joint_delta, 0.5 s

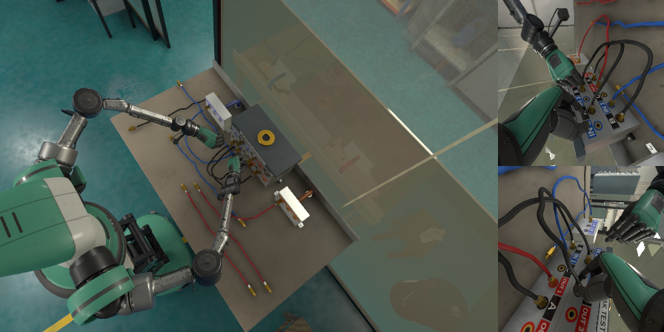R joints 87 24 -109 70 57 -9 -27, 683 -13 129, 81 -3 -59, 4 100 0, 0, tips 15 36 125, 16 58 126, 6 45 65, -10 42 57, -22 42 52. L joints 107 41 -130 87 13 4 23, 652 136 176, 81 1 -59, 0 100 0, 6, tips 15 -32 124, 15 -63 126, 7 -43 74, -10 -40 66, -21 -39 60. Torso joints 337. Base. Camera 326 -355 1354, 28 24 -93, 81 -58 9

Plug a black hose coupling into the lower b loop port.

R555452391448603564495500t500512496i501488495m500500500r500500499l500500500 L498497500494501503501499t500500500i500500499m500500500r500500499l501500499 B500500500
